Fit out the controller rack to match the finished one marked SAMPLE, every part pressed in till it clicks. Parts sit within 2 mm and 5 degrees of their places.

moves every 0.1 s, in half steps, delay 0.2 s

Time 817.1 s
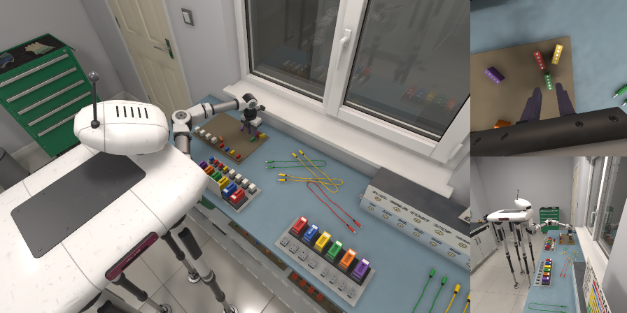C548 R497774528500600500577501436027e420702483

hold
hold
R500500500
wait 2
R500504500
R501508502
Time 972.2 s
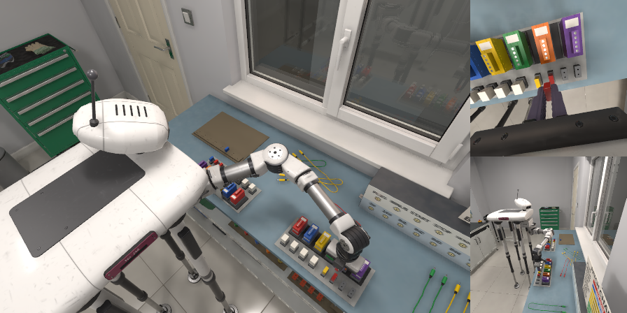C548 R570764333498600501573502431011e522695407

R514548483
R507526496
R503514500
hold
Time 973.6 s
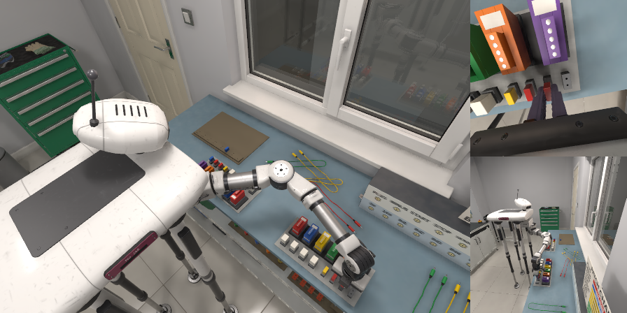C548 R574777328499600501573501431011e523703400

R498520501
R498522501
R498520501
hold
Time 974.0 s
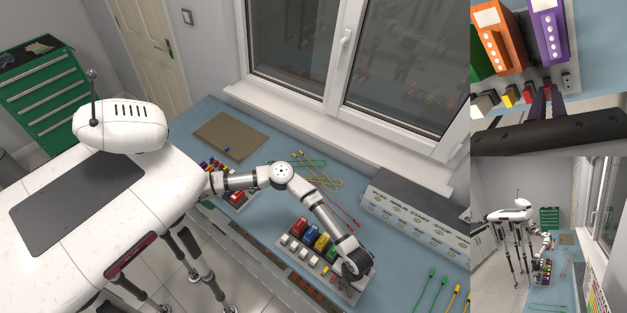C548 R574779328500600501573501431011e523704400

hold
R498508501
R498500501
R498498501
hold
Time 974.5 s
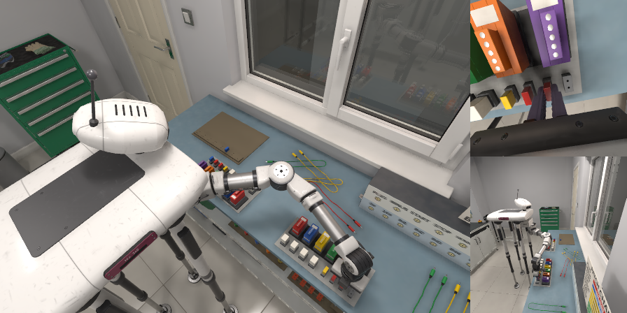C548 R574780328500600501573501431011e523704400

hold
hold
hold
R498498501500500500515
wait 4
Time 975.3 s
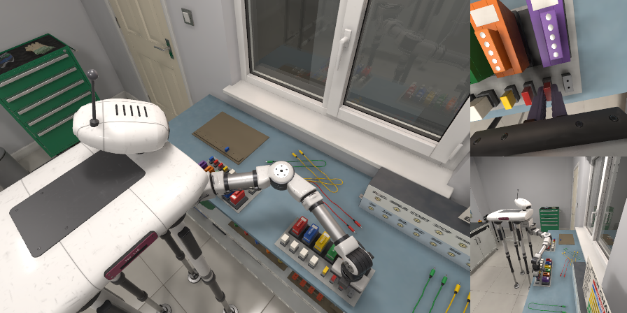C548 R574780328500600501573500431018e523704401

hold
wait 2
R500494500
R500484500
R500464500
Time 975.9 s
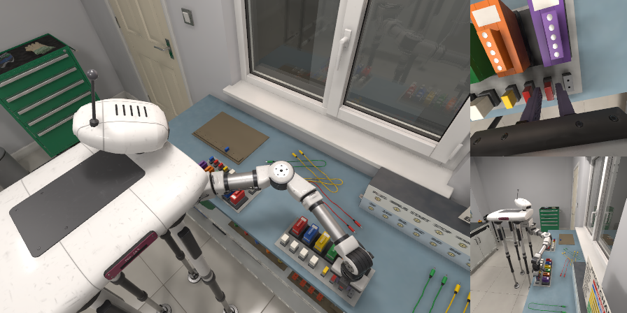C548 R574779328500600501573501431026e523703400

R498446501
R495428509
R486420521
R474426544
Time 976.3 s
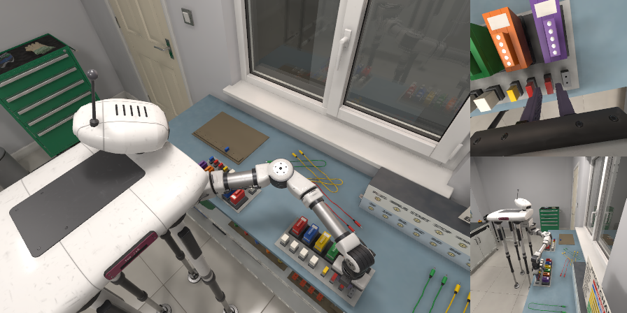C548 R574771328500600501573501431026e523698402

R461444566
R447466587
R439482602
R432494613e451482620
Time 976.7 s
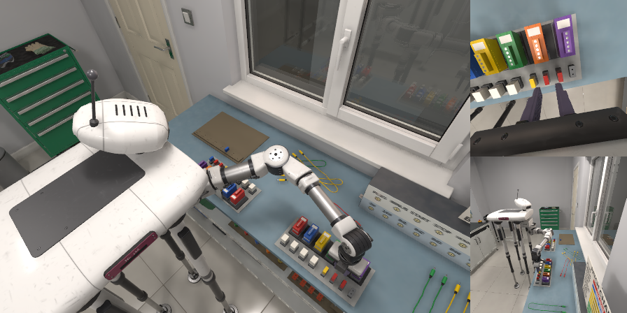C548 R567757338500600500573500431026e518689417

R428500618e443490619
R427502619
R427502619
R427502619
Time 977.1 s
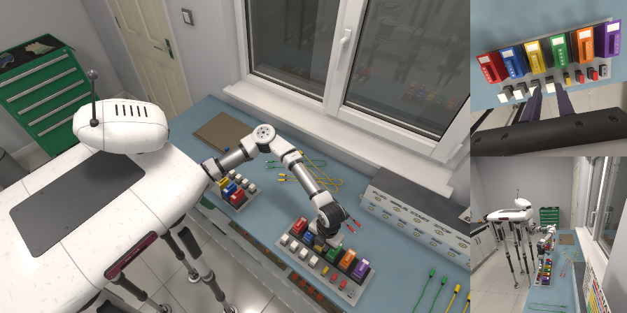C548 R553756361500600500573500431026e506685441

R428502618
R428502618
R428502618
R428500618
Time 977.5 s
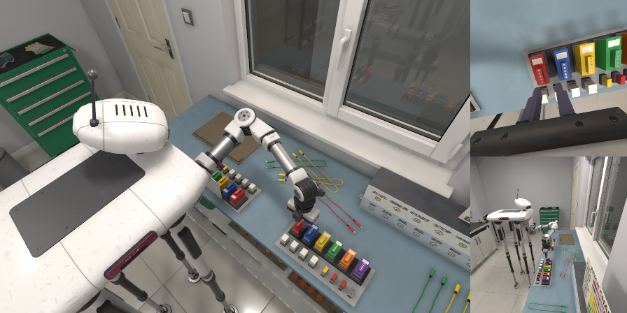C548 R538756385500600500573500431026e486683462

R428500618e370506568
R428500618e362512559
R428502618e357512547
R428502618e353510532
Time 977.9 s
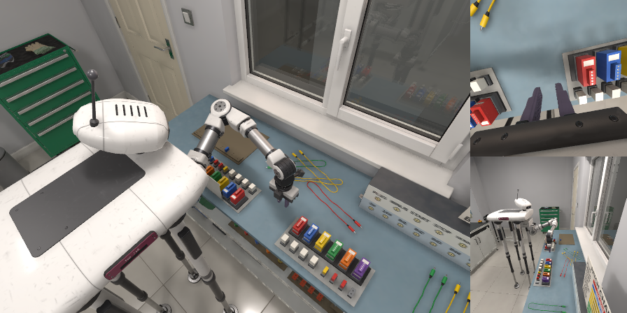C548 R523755409500600500573500431026e459684476

R428500618e353512519
R428500618e357514506
R428500618e361514495
R430500617503500500500e369516485
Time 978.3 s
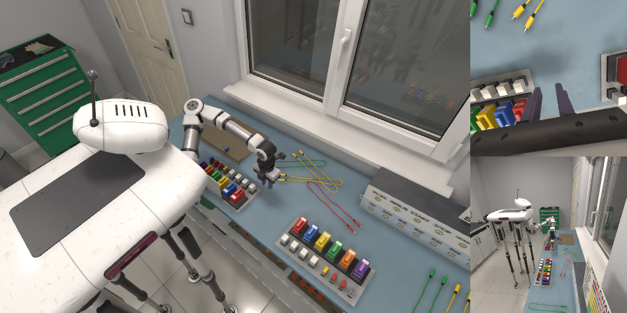C548 R508755433500600499573500431026e428686481

R430500617
R431500618
R430500619
R428500618
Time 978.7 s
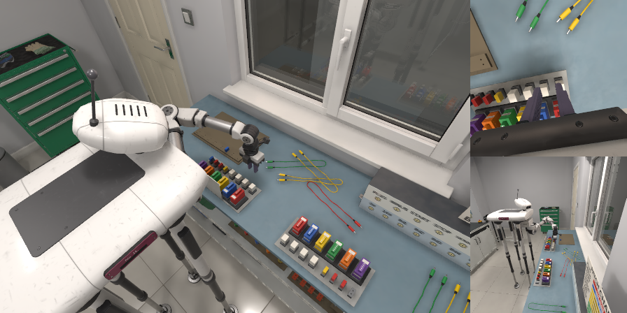C548 R493756457500600500573500431026e403690476

R430500617
R430500617
R430506617
R433522611
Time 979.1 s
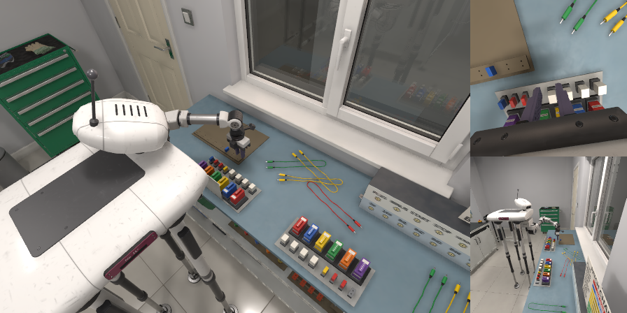C548 R478756481500600500573500431026e387693470

R440538601
R452558580e483540495
R464570560
R479564538
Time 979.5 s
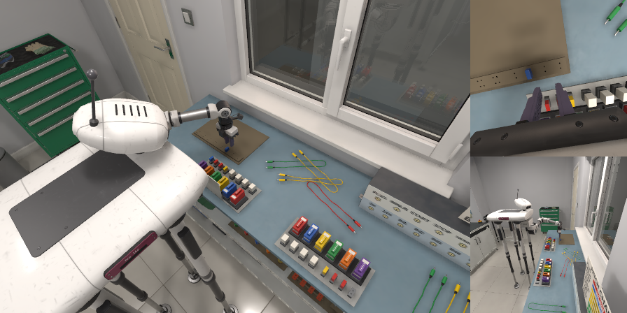C548 R464761503500600499573500431026e382698467

R491546520
R498526507
R501512502
hold
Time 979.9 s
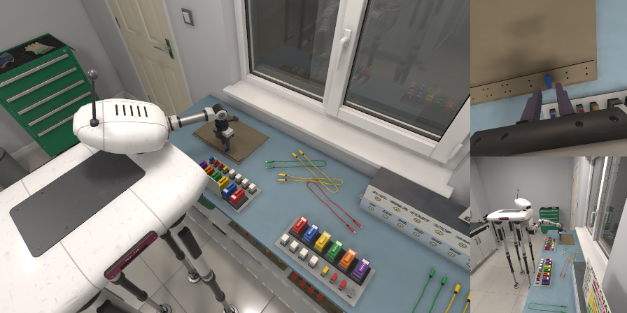C548 R460773510500600499573500431026e381704467

hold
R500500500
hold
hold
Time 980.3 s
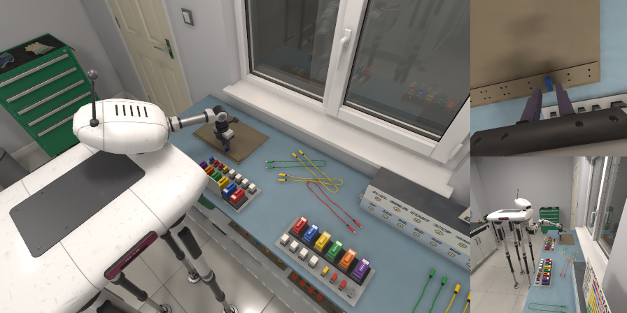C548 R460774510500600500573500431026e381704468

R500504500
R500508500
R502514499
R502520499
R502524499
R500526500
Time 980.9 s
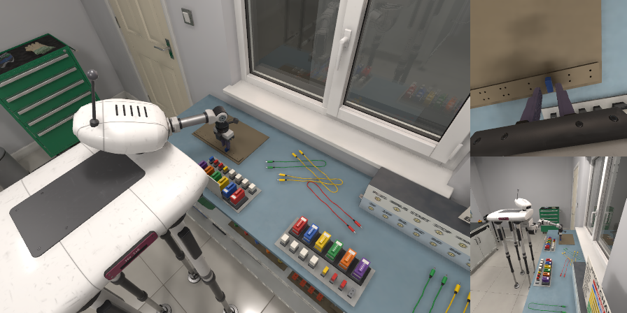C548 R460776510500600500573500431026e382705468

R500522500
R500516500
R500510500
hold
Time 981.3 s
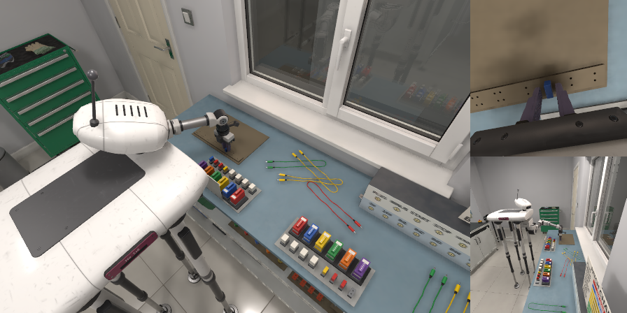C548 R460781510500600500573500431026e382708468

hold
R500500500
hold
hold
R500500500500500500474
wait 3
